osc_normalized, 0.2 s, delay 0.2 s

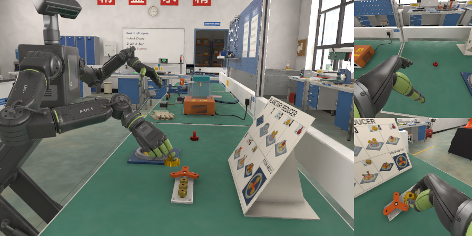R 484 -448 98, 56 21 -80, 37 -93 1, 8, tips 15 30 124, 15 63 125, 7 45 63, -10 43 56, -22 42 51. L 437 272 254, 12 -53 -84, -98 -22 -1, 96, tips 15 12 123, 21 -106 124, 4 -106 125, -13 -107 122, -28 -104 102. Base. Camera 399 -1332 399, 11 97 -20, 99 -11 2

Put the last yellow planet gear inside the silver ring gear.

[-0.002, 0.266, 0.012, -0.009, 0.000, 0.067, 1.00, 0.000, 0.000, 0.000, 0.000, 0.000, 0.000, 0.000, 0.000, 0.006, 0.000, 0.000, 0.000, 0.004, -0.006, 0.007, 0.000, 0.000, 0.000, 0.000, 0.000, 0.000, -1.00, 0.000, 0.000, 0.000, 0.000, 0.000, 0.000, 0.000, 0.000, 0.000, 0.000, 0.000, 0.000, 0.000, 0.000, 0.000, 0.000, 0.000, 0.000]
